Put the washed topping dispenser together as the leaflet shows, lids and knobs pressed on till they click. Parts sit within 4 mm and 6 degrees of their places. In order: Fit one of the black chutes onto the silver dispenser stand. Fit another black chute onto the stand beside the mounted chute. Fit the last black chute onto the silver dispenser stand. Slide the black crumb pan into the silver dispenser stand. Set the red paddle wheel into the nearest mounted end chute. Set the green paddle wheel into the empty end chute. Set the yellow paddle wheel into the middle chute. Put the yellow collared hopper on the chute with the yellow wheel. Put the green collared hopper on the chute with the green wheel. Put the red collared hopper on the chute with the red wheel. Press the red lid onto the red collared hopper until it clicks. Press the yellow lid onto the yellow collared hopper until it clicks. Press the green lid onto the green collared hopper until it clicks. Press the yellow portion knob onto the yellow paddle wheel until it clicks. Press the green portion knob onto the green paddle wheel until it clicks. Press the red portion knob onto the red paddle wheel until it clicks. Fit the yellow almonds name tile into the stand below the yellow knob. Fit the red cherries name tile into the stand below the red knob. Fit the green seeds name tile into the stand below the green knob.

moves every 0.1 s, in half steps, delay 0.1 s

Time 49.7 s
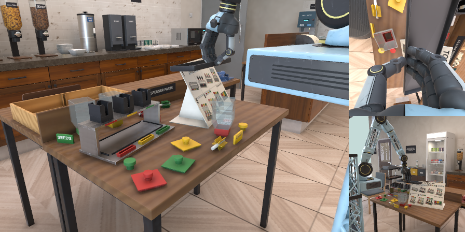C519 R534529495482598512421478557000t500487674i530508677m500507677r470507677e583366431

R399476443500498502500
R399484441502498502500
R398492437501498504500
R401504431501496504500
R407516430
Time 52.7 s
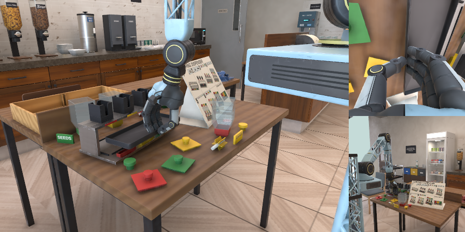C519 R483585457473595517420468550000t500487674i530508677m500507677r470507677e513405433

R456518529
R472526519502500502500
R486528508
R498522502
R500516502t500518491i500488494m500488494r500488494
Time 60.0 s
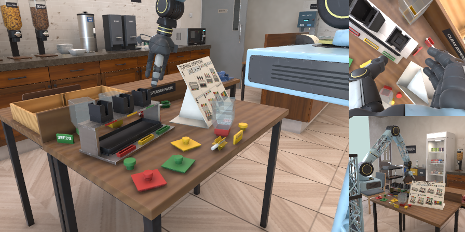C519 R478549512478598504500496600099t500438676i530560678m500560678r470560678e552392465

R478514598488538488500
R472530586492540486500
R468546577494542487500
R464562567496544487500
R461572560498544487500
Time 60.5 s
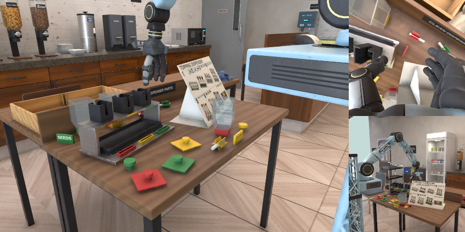C519 R472558534491600500536503593099t500438676i530560678m500560678r470560678e535409472

R462582552500542488500
R464586544500540488500e430600516
R471586535502532490500
R479580527503524494500
R489566514502514498500
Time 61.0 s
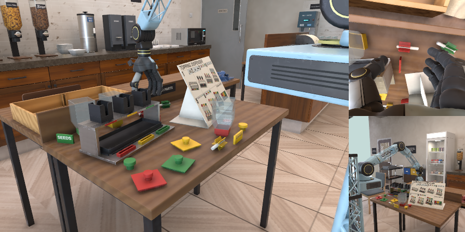C519 R464579545501600501563499578099t500438676i530560678m500560678r470560678e519434476

R495550505
R498534502
R500522498
hold
hold
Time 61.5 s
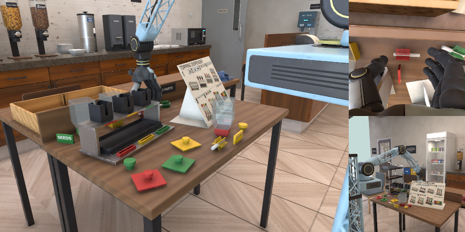C519 R463587545501600501565498576099t500438676i530560678m500560678r470560678e517440478

R500500500
hold
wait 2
R502508500500502500500
R502520500
R502532500
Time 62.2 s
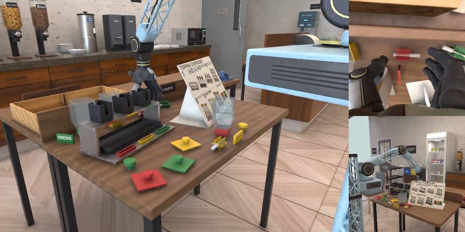C519 R463589545501600501566498575099t500438676i530560678m500560678r470560678e516441478

R500538502
R500534500
R500530500t500503500i500499500m500498500r500498500
R500518500t500506500i500495500m500495500r500495500
R500512500t500510500i500492500m500491500r500492500
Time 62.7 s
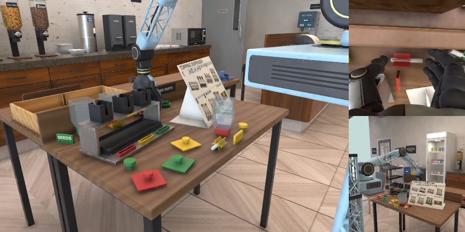C519 R463597545501600501566498575096t500440676i530559678m500559678r470559678e515447480

Rt500510500i500489500m500489500r500489500
Rt500505500i500497500m500497500r500497500
Rt500515499i500493500m500493500r500493500
Rt500527496i500489499m500486499r500488499
Rt500527496i500488499m500485499
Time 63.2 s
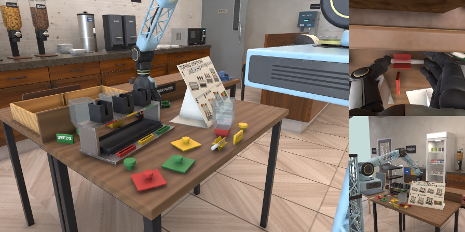C519 R463598545501600501566498575081t500451676i530547678m500555678r470547678e515448480

Rt500525495i500486498m500478498r500486498
R502498500t500516497i500492499r500492499
R502492500t500508499i500498500m500477499r500498500
R500480498500502500500t500503500i500505501m500481499r500505501
R498458489498508500500t500502500i500507501m500482499r500507501
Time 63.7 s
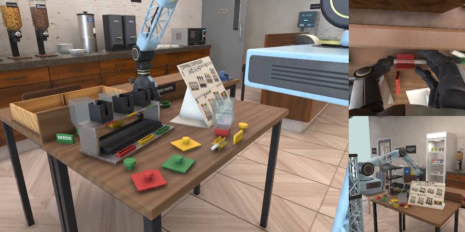C519 R464596545501600501566498575081t500454676i530537677m500558678r470536677e515446479

R496436477496516501500t500502500i500506501m500484500
R495412459493526503500t500503500m500486500r500504501
R494396442491534504500t500503500i500503501
R492388433489540504500i500502500m500489499r500502500
R490388429487540504500t500504500
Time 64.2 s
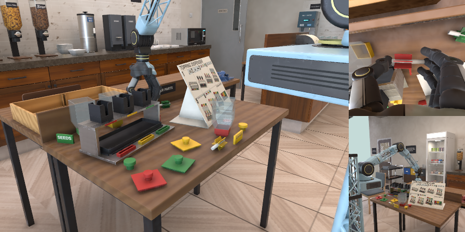C519 R462574534497600496582504557081t500449676i530543678m500554678r470543678e518427470

R489394425486542501500t500504500i500501500m500490500r500501500
R486398422486542501500r500501500
R481408413486542499500t500504499i500501500
R478418407484542499500
R474438398484542499500
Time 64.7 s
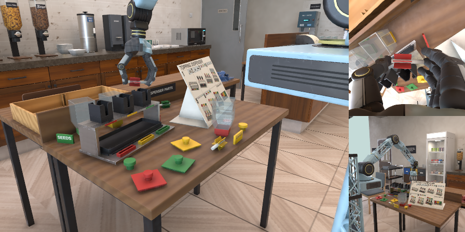C519 R458550513492599487597510523082t500448676i530544678m500553679r470544678e522408455

R469456391484542499500t500506500e507458448
R464474382482542497500i500499500m500490499
R463484379482544497500r500499500
R463492378482544497500
R463496378480542496500
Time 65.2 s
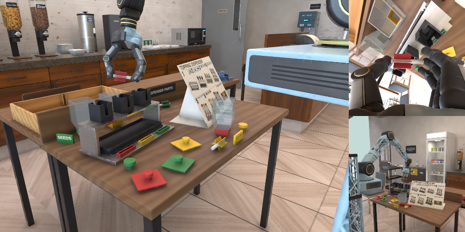C519 R449543484487597478598509483081t500448676i530544678m500553678r470544678e522399441

R465500378481542494500
R466506382481542494500
R470512395483536495500
R476518416485528495500
R487524451491518496500
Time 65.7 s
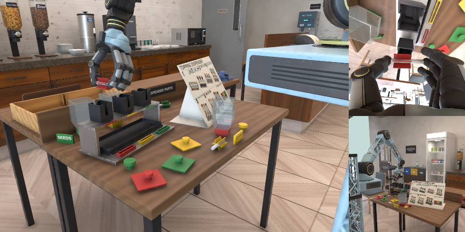C519 R441545456482593469587500451081t500448676i530544678m500553678r470543678e519397431

R494528479
R501526496
R502522502
R500512500
Rm500491500
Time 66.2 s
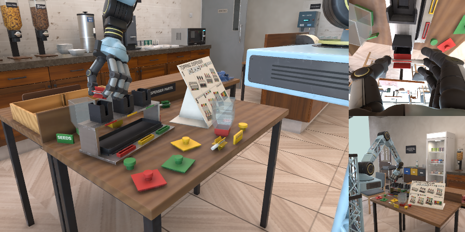C519 R440551453482593467585498448081t500448676i530544678m500553678r470543678e517400432

R500500500
hold
hold
hold
R498504498
R496508497
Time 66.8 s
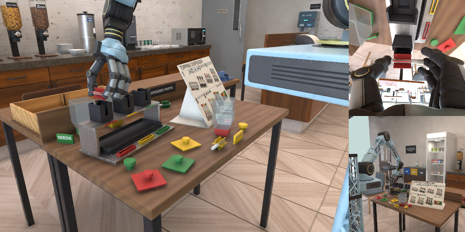C519 R440551453482593468585498448082t500448676i530544678m500553679r470543678e516401432

R497514495
R496520497r500501500
R500528498
R500536500
R502544500
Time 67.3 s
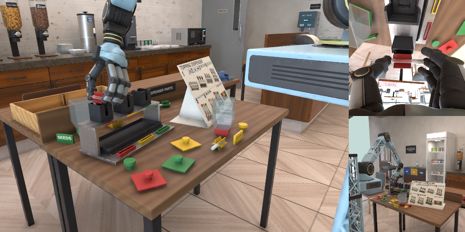C519 R439556452482593467585498448082t500448676i530544678m500553679r470544678e514404433

R500546502500502500500
R500542502
R502536500
R502524500
R502514500
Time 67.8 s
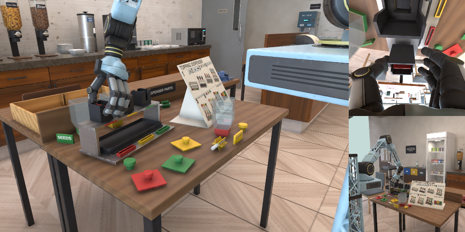C519 R439567452482593468585498447082t500448676i530544678m500553679r470544678e510410437

R500506500
hold
hold
Rt500503500m500495500
R502500500t500499500m500499500
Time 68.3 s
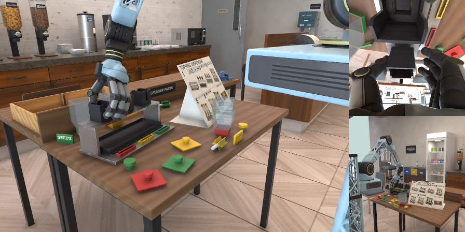C519 R439568452482593468585498447082t500448676i530544678m500553679r470544678e510410437

Ri500501500m500501500
R500500500t500499500r500501500
Rt500499500i500502500m500501500r500502500
Rt500499500i500502500m500501500r500503500
Rt500494500i500506500m500505500r500506500
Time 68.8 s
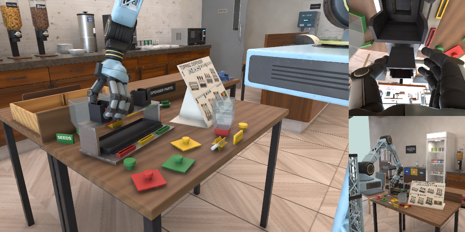C519 R439568452482593468585498447085t500446676i530545678m500555679r470545678e510410437

Rt500492500i500512500m500508500r500512500
Rt500494500i500511500m500507500
Rt500497500m500503500
R502496500m500499500
R502488500
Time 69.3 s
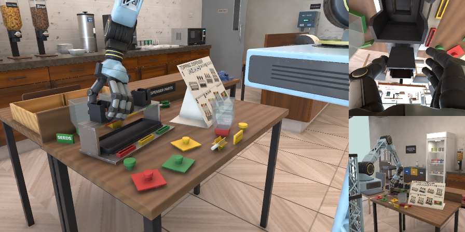C519 R439568452482593468585498447098t500440676i530557678m500562679r470557678e510410437

R500474500m500497499r500501500
R500458500m500497499
R500446498
R500438500m500499500
R503442505500498500500t500497499i500503500m500502500r500503500
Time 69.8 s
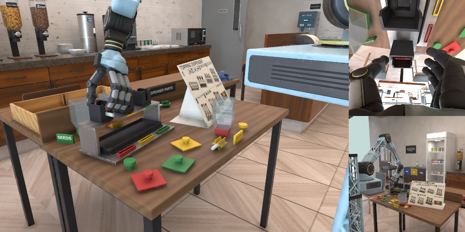C519 R439557452482593468585498447095t500440676i530557678m500558678r470557678e514404433

R507452516502496500500
R521464540506490501500i500503500m500502500r500503500
R539474574511480504500t500499500
R555482601515472505500
R563488615517470505500
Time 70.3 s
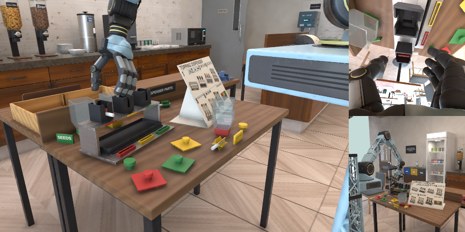C519 R445548463483594471590503456099t500438676i530560678m500560678r470560678e519399434

R562492617520468504500
R562496617520468504500
R562502617520466502500
R563512615520466502500
R559524614520466500500
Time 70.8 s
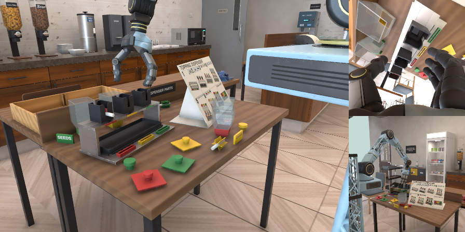C519 R463548495487598484599512488099t500437676i530560678m500560678r470560678e527398446

R551538613520468500500
R540546617518470499500
R534552616516472499500
R529554619516474499500
R527554619515474497500
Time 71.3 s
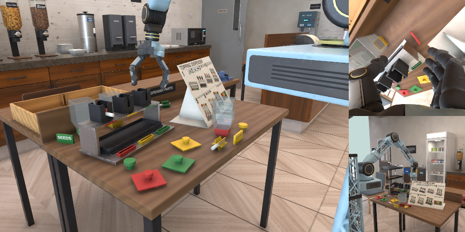C519 R473559525490599495598510517099t500437676i530560678m500560678r470560678e527408462

R527552621515476497500e502562569
R527552621514476499500
R527554621514476499500
R525554620515476497500
R521556618515476497500
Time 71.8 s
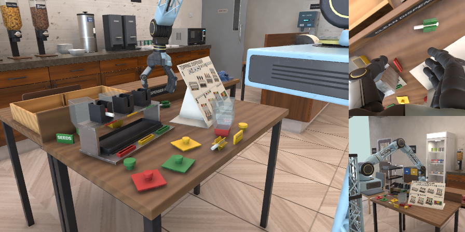C519 R480573556494600504592504539099t500437676i530560678m500560678r470560678e527426479

R522558612513476496500
R520554593511482498500
R511544561508488499500
R503530529506494499500
R500522510
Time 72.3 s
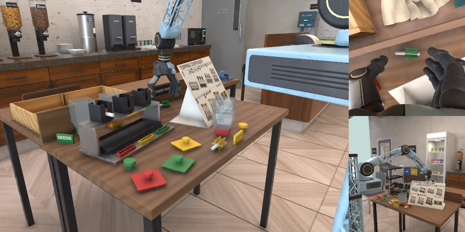C519 R485584576495599510585499552099t500437676i530560678m500560678r470560678e529441489

R498516502
hold
R500502498
hold
hold
hold
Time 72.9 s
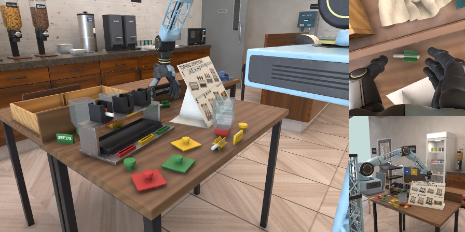C519 R485587577495599511585498552099t500437676i530560678m500560678r470560678e528444490

hold
R500510500
R500520500
R500534498500500502500
R500538500
R502536500
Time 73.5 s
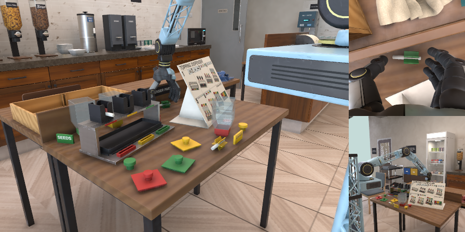C519 R485593577495599511585499553099t500437676i530560678m500560678r470560678e528448492

R500530500t500503500i500498500m500498500r500498500
R498520500t500506500i500495500m500494500r500495500
R500510500
R500504500i500495500m500494500r500495500
Ri500495500m500495500r500495500
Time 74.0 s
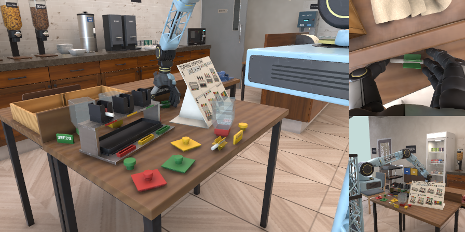C519 R485598577495599511585499553089t500442676i530556678m500554678r470556678e528451493

R500502500500502500500i500495500r500495500
Rt500502500
Rt500504500
Rt500505500i500498500m500497500
R500500498t500512500i500494500m500493500r500493500
R500494498t500518499i500491500m500489500r500490500
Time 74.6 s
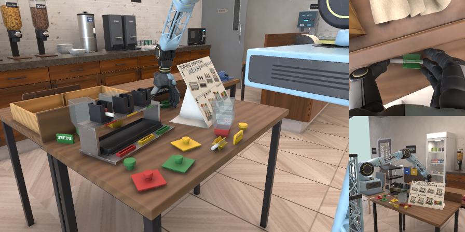C519 R485598577495599511585498552082t500446676i530550678m500552678r470552678e527451492

R498484498500496500500t500514499i500494500m500490500r500492500
R496466487500482498500t500510499i500495499m500488499r500495500
R493452470501464496500t500505499i500499499m500488499r500499500
R489440449501450494500t500503500i500501500m500489499r500501500
R485434434499444494500t500502500i500503500m500490499r500502500
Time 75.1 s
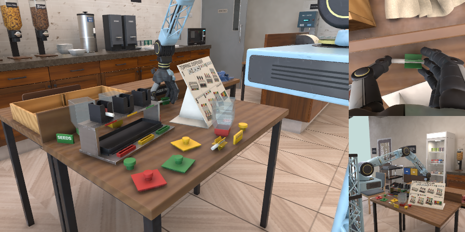C519 R483589571495599511572496569081t500449676i530543677m500553678r470545678e529442490

R483430426499440494500t500502500m500491500r500503500
R484430422499440492500t500502500i500502500m500492500
R482430420499440492500t500502500i500502500m500493500
R482430420497442493500t500502500
R480432419497442493500t500502500
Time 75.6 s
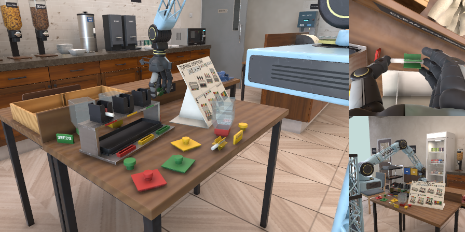C519 R479571551496600508527493596082t500447676i530546678m500552678r470547678e533421480

R482434420497440493500t500502500m500494500r500501501
R479442415497440493500e525444472
R481448415497440493500t500502500r500501500
R483454414497440495500
R481456413497440495500
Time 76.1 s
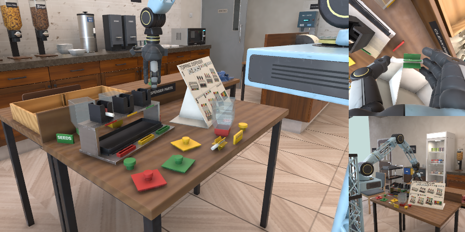C519 R474557530497600505474494596082t500446676i530546678m500552678r470548678e538407472

R481458411497440495500
R483460414497440495500
R483462412496440497500
R483466414498440498500
R486476422498448498500
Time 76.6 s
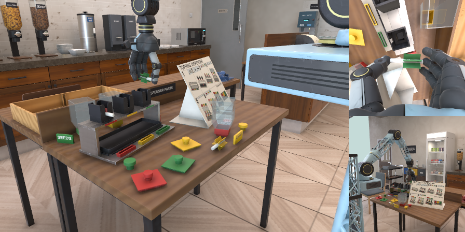C519 R470547507498600503428497569082t500446676i530546678m500551678r470548678e543397465

R487488437496458497500
R493504462496474497500
R497518483498488500500
R499524496
R500522500
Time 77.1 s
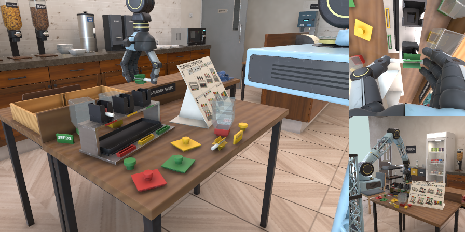C519 R468549498499600501415498552082t500446676i530546678m500551678r470548678e543397464

R500514500
hold
hold
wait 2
R502506500500498500500
R502512500
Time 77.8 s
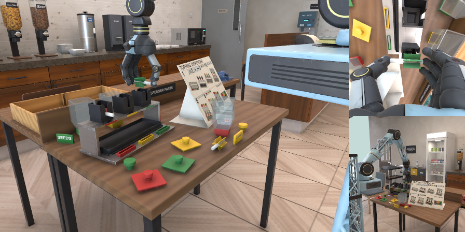C519 R468550498498600501415498553082t500446676i530546678m500551678r470548678e542398464

R502516500500498500500
R500520500
R500528500
R500536500
R500544500
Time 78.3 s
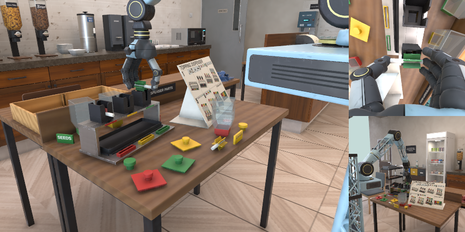C519 R468556498498600501414498552082t500446676i530546678m500551678r470548678e539401466

R500546498
R502544498
R502538500
R502526500
R502516500
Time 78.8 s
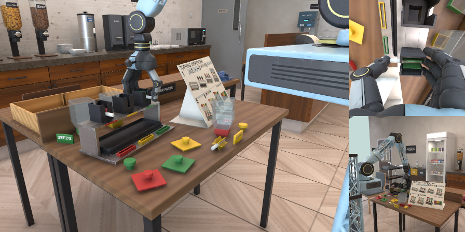C519 R468567498498600501414498552082t500446676i530548678m500551678r470549678e535407469

R502506498
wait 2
R500502500
Rt500502500i500499500m500496500
Rt500501500m500499500
R500500498t500499500i500501500m500501500r500501500
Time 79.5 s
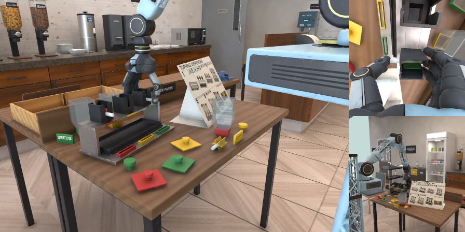C519 R468568498498600501414498552083t500445676i530549678m500551678r470549678e534407469

hold
Rt500499500i500501500m500501500r500502500
Rt500498500i500501500m500501500r500502500
R500498500t500496500i500503500m500503500r500504500
Rt500495500i500507500m500505500r500507500
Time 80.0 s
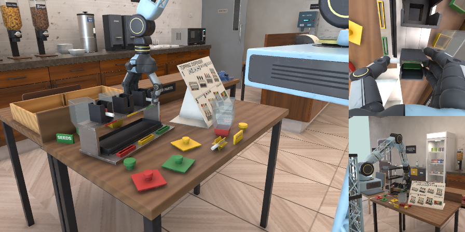C519 R468568498498600501414498552087t500443676i530551678m500554678r470551678e534407469

Ri500507500m500504500
Rt500498500
hold
R502492500
R502482500
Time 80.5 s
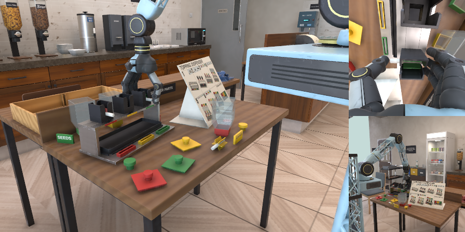C519 R468567498498600501414498552094t500440676i530557678m500557678r470557678e535407469

R500464500
R500450500t500499500i500502500m500502500r500502500
R500442500t500497500i500503500m500503500r500504500e530470489
R504440499500496500500r500503500
R523440488498482498500
